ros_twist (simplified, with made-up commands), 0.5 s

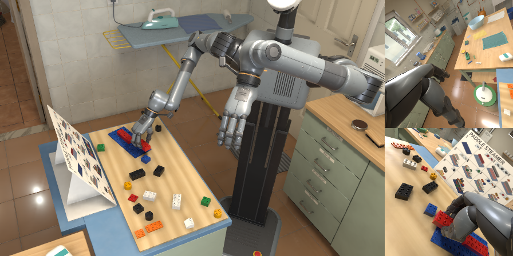R 254 -500 68, 1 1 -100, 89 -45 0, 25, tips 16 25 123, 25 67 125, 6 67 124, -14 42 57. L 592 -44 539, 0 0 -100, -100 0 0, 96, tips 17 13 122, 29 -106 123, 6 -107 125, -18 -107 121. Camera 1415 115 1191, -75 -25 -62, -35 93 5

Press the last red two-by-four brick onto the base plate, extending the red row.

right_twist: {linear: {x: -0.032, y: -0.093, z: -0.023}, angular: {x: 0.00, y: 0.00, z: 0.00}}
right_gripper: {position: 0.011}
right_thumb: {thumb_x: 0.000, thumb_y: 0.000, thumb_z: 0.000}
right_index: {index_x: 0.000, index_y: 0.000, index_z: 0.000}
right_middle: {middle_x: 0.000, middle_y: 0.000, middle_z: 0.000}
right_ring: {ring_x: 0.000, ring_y: 0.000, ring_z: 0.000}
left_twist: {linear: {x: 0.000, y: 0.000, z: 0.000}, angular: {x: 0.00, y: 0.00, z: 0.00}}
left_gripper: {position: 0.096}
left_thumb: {thumb_x: 0.000, thumb_y: 0.000, thumb_z: 0.000}
left_index: {index_x: 0.000, index_y: 0.000, index_z: 0.000}
left_middle: {middle_x: 0.000, middle_y: 0.000, middle_z: 0.000}
left_ring: {ring_x: 0.000, ring_y: 0.000, ring_z: 0.000}
